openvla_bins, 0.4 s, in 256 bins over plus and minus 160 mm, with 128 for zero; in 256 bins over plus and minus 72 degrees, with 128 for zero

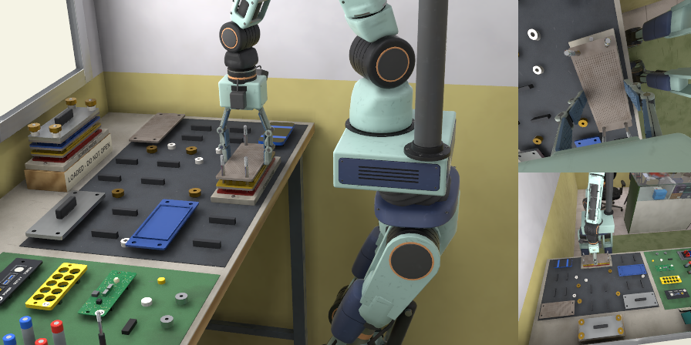R -28 -41 1821, 5 91 42, 96 7 -26, 83. Base. Camera 776, -5 -91 -41

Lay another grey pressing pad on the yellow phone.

128 131 130 128 128 128 136 128 128 128
